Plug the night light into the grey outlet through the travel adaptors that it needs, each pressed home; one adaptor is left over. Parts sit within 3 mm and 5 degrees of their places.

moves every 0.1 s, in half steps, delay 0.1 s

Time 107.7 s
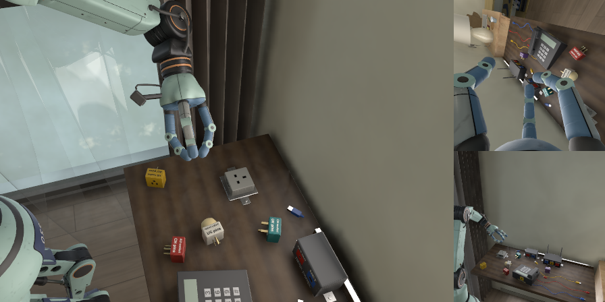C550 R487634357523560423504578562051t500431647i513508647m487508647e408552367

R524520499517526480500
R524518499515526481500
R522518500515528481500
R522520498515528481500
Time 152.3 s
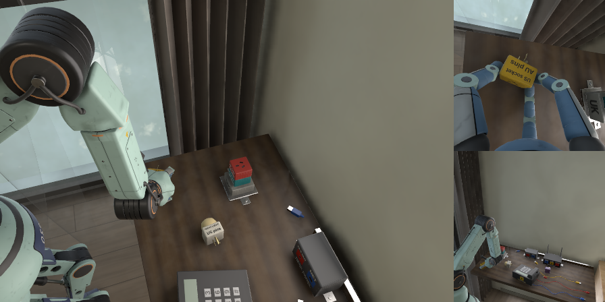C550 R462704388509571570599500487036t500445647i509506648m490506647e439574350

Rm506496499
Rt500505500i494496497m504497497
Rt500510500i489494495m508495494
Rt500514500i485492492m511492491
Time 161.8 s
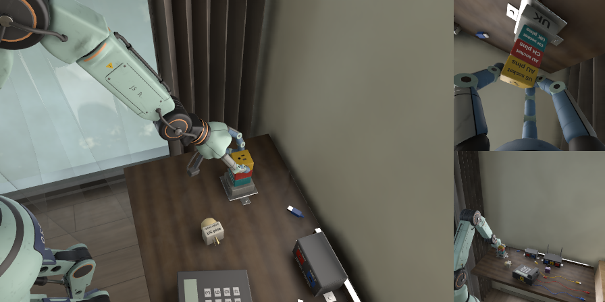C550 R512680394563574523470496595028t500448646i503505645m494505646e424562365

Rt500474496i512504501
R500500498t500473494
Rt500490500
Rt500505503
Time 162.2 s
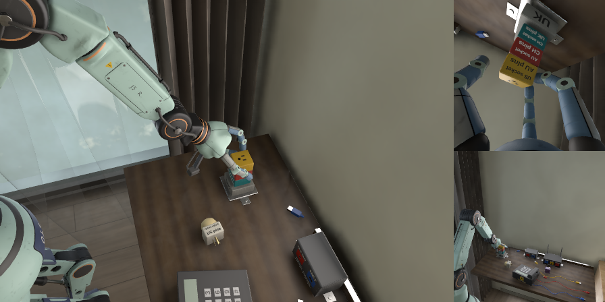C550 R512680394564574523470496595058t500420642i514508646m486508646e424562365

Rt500511504
Rt500509502
Rt500505501
Rt500502501
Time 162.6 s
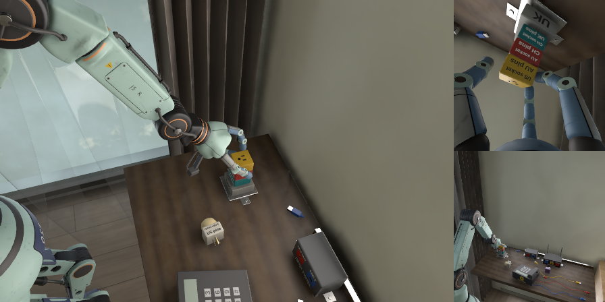C550 R512680394564574523470496595053t500430646i515509646m485508646e424562365

hold
hold
R489488496
R476476493498498500500
R469476486490490502500
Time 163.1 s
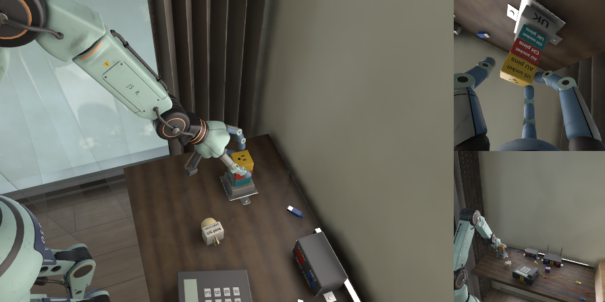C550 R510678394563574523470496595053t500431647i515509646m485508646e423561365

R467484480480482504500
R471490475474476505500
R473496477473474505500
R475500476473474505500
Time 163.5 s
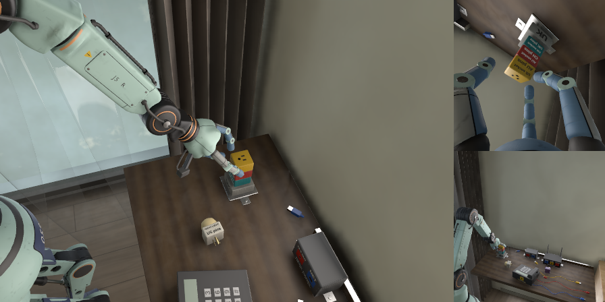C550 R504675389558579520457509590053t500431647i515509646m485508646e417556362

R477502478473476507500
R479506476473474507500
R481506475473474507500
R481506475473474507500
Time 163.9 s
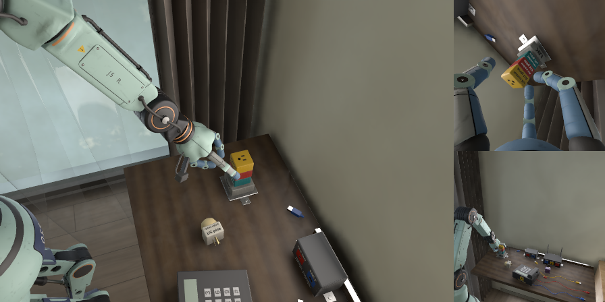C550 R498676384551585514440524576053t500431647i515509646m485508646e414554361

R483506477473474507500
R483508477473476509500
R485508474473476509500
R485508474473474509500
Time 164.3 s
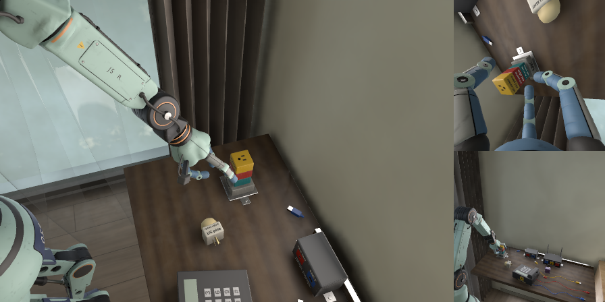C550 R494678378544590505425533557053t500431647i515509646m485508646e413553360

R487508476473474509500
R487510476474474511500
R487510476474474511500
R487508478476474511500
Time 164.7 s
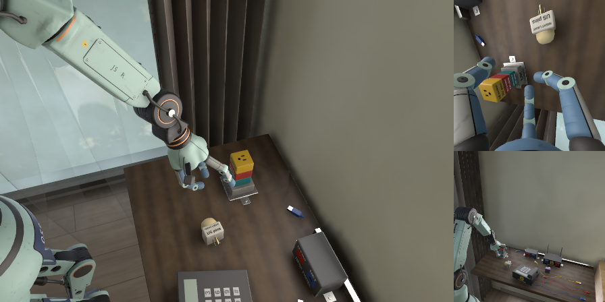C550 R491680372537593495413536533053t500431647i515509646m485508646e414554360

R489508478476474511500
R491510477474474511500
R491512477474476511500
R491510477474476513500
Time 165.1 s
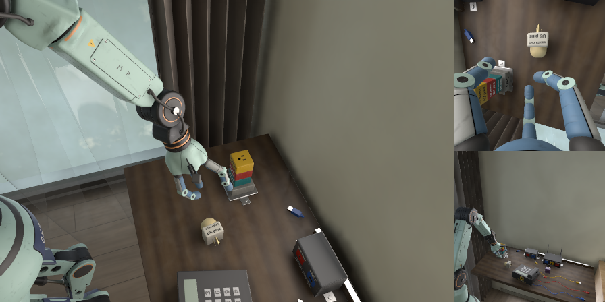C550 R488682367531594483406533508053t500431647i515509646m485508646e415555361

R491510477476474513500
R493512477476474513500
R493512477474476515500
R496512478474476515500
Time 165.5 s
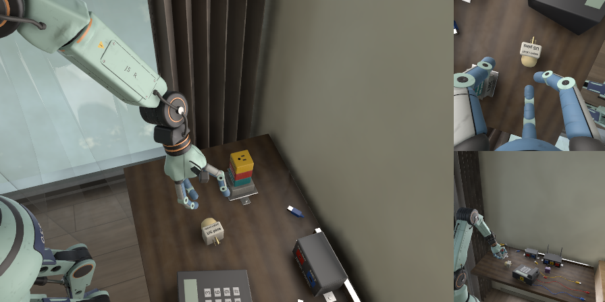C550 R487684361526592471404522484053t500431647i515509646m485508646e418557363

R498514480474476515500
R500514480476478515500
R501514484480482512500
R502512489485486509500
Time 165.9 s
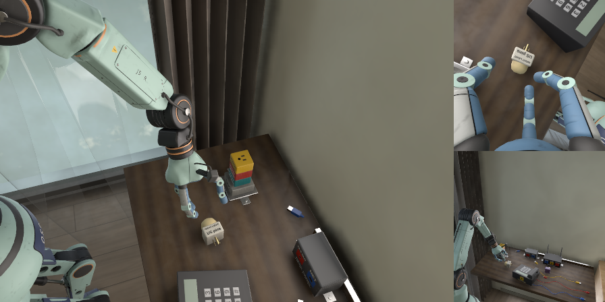C550 R486687356522588458406506465053t500431647i515509646m485508646e422561365

R502508491489490506500
R501504496
hold
R500500500500500502500
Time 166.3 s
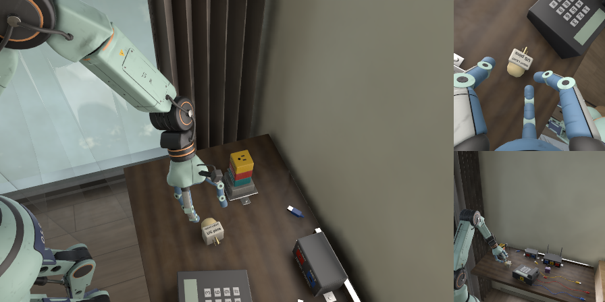C550 R486689355521586454409500459053t500431647i515509646m485508646e425564367

hold
R500500500500500500500
hold
hold
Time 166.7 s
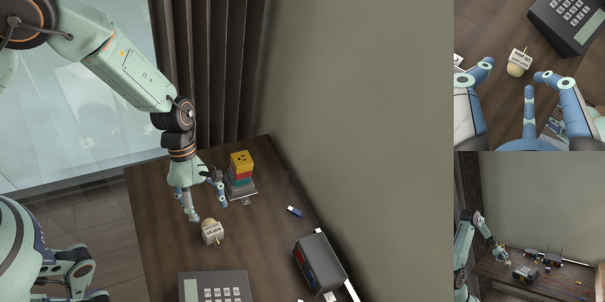C550 R486689355520586454409500459053t500431647i515509646m485508646e425564367

R501508496
R500518492
R501530485
R505538483
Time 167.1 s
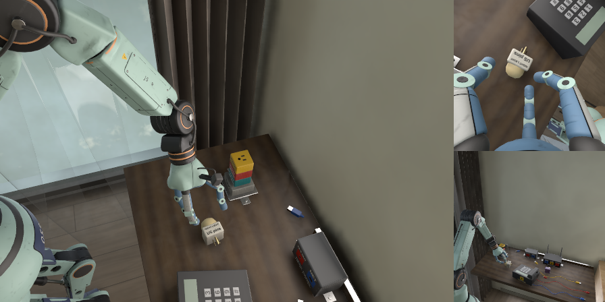C550 R486691354520586454409500459053t500431647i515509646m485508646e426565367

R509540482
R511538482
R511532484502498500500
R510524488
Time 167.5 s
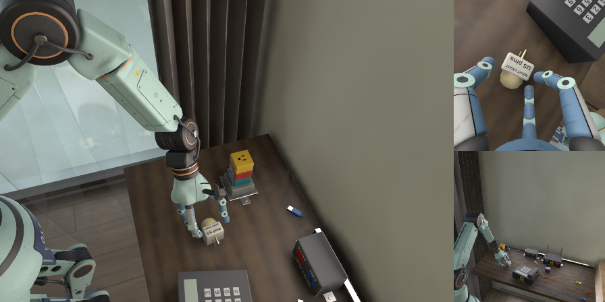C550 R488700349520587454409500459053t500431647i515509646m485508646e432570367

R506518491
R505512495
R502506498
hold
